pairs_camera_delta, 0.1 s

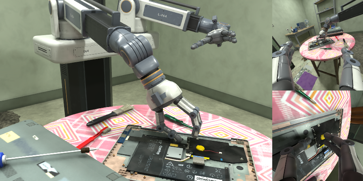R 127 110 656, 52 85 3, 75 -43 -50, 33, tips 0 -26 145, 12 24 146, -12 24 146. L 289 -181 965, -40 38 -83, -86 14 48, 126, tips 0 75 145, 12 -74 147, -12 -74 147. Camera 367, 0 -94 -34

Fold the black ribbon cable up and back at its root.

R: position x=-1 y=+2 z=-4 grip=+1 index index_x=+0 index_y=+0 index_z=+0 middle middle_x=+0 middle_y=+0 middle_z=+0
